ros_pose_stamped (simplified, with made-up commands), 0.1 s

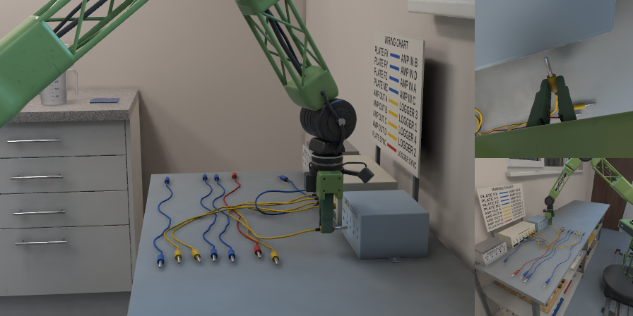R 853 -200 40, 0 0 -100, -56 -83 0, 12. Base. Camera -197 -1272 538, 59 77 -22, 79 -61 -1
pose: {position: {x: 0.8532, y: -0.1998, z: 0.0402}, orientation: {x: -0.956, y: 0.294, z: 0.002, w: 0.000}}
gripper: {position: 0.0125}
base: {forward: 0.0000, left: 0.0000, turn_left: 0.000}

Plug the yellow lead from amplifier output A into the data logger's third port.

pose: {position: {x: 0.8556, y: -0.2020, z: 0.0311}, orientation: {x: -0.956, y: 0.293, z: 0.002, w: 0.000}}
gripper: {position: 0.0000}
